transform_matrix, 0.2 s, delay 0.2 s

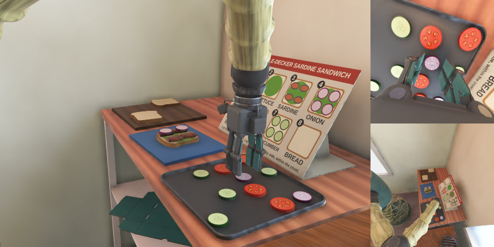R 642 -446 46, 0 1 -100, 96 -27 0, 47. Base. Camera 40 -897 394, 64 70 -32, 74 -67 0
matrix: 0.266 0.964 0.000 0.642 0.964 -0.266 0.006 -0.446 0.005 -0.002 -1.000 0.046; gripper: 0.047
base: 0.000 0.000 0.000

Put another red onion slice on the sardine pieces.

matrix: 0.266 0.964 0.000 0.643 0.964 -0.266 0.005 -0.446 0.005 -0.001 -1.000 0.030
